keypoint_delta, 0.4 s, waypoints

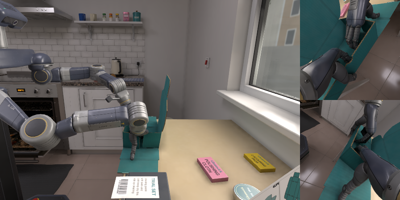R -64 410 692, -6 100 2, 2 -2 100, 96, tips 15 -36 106, 21 130 107, 5 130 108, -13 131 105, -30 123 86. L -91 391 844, -11 99 6, -89 -12 43, 34, tips 15 -17 124, 24 -64 125, 6 -68 125, -10 -41 64, -21 -39 58. Base. Camera 1231, 0 26 97, 100 -1 0

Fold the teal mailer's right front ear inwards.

R500506501500500499500501499t500500500i500500500m500500500r500500500l500502497 L498505500503500501495500505t500499500i499501499m500500500r500500499l500500499 B500500500
